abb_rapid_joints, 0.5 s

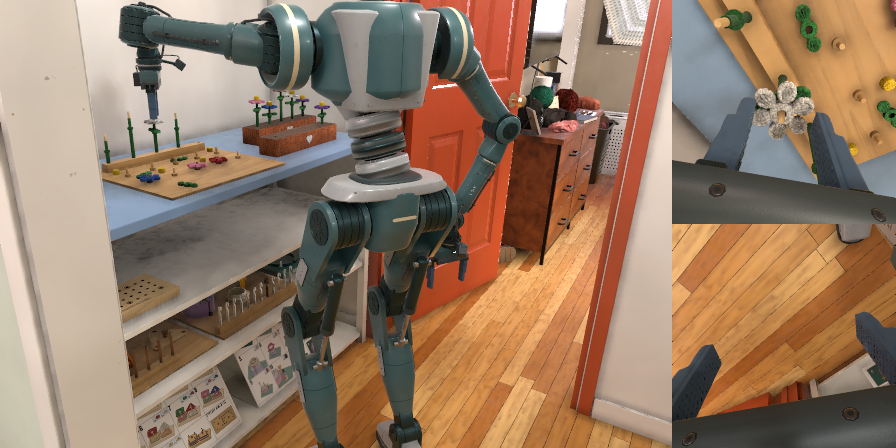R joints 1 48 -82 73 -164 27 -111, 106 -340 502, 0 0 -100, -1 100 0, 110. L joints 104 57 -112 73 -80 83 -89, 525 424 1006, 0 0 -100, -97 23 0, 46. Torso joints 433. Base. Camera -1139 672 1283, 84 -42 -36, -44 -90 1
T_ROB_R: MoveAbsJ [1.3,48.3,-81.6,73.5,-163.6,26.7,-110.9], vmax, fine, tool0;
T_ROB_R: g_MoveTo 110.0;
T_ROB_L: MoveAbsJ [104.3,57.0,-111.5,73.5,-80.1,83.1,-88.9], vmax, fine, tool0;
T_ROB_L: g_MoveTo 45.7;
Set_torso [432.5];
Set_base [0.0,0.0,0.0];

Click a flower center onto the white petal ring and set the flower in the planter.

T_ROB_R: MoveAbsJ [1.3,48.1,-81.6,73.1,-163.5,26.5,-111.0], vmax, fine, tool0;
T_ROB_L: MoveAbsJ [103.8,59.7,-114.9,95.7,-84.7,76.4,-71.2], vmax, fine, tool0;
T_ROB_L: g_MoveTo 28.1;
Set_torso [433.6];
Set_base [0.1,-0.1,0.0];
